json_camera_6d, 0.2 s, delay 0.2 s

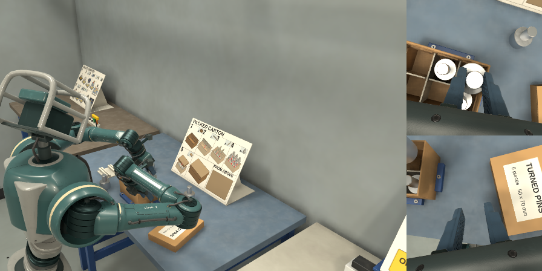R -222 239 1468, 28 63 73, 82 24 -52, 29. L -232 157 1652, 33 69 64, 67 30 -67, 23. Base. Camera 958, 1 -92 -40
{"right": {"position": [-0.222, 0.239, 1.468], "rotation": [0.498, -0.742, 0.448, 0.821, 0.238, -0.519], "gripper": 0.029}, "left": {"position": [-0.232, 0.157, 1.652], "rotation": [0.660, -0.656, 0.365, 0.674, 0.303, -0.674], "gripper": 0.023}, "base": [0.000, 0.000, 0.000]}

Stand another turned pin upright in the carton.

{"right": {"position": [-0.223, 0.240, 1.468], "rotation": [0.498, -0.743, 0.448, 0.821, 0.238, -0.519], "gripper": 0.029}, "left": {"position": [-0.233, 0.176, 1.660], "rotation": [0.659, -0.659, 0.363, 0.673, 0.303, -0.674], "gripper": 0.013}, "base": [0.000, 0.000, 0.000]}
